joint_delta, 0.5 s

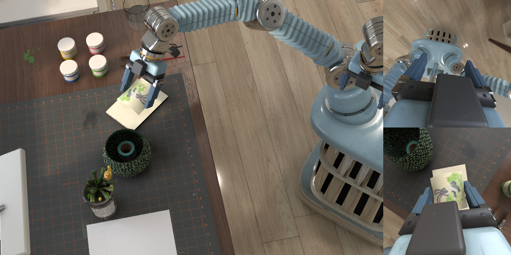R joints 54 27 44 45 -26 73 -22, 568 -595 64, 57 -5 -82, -9 -100 0, 79. L joints -73 25 -23 59 -3 113 50, 307 -63 175, 0 0 -100, 0 -100 0, 94. Torso joints 216. Camera 1251 147 1526, -40 -33 -86, -57 82 -5

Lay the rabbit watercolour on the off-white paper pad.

R504512496497499488492499 L500500500500500501500500
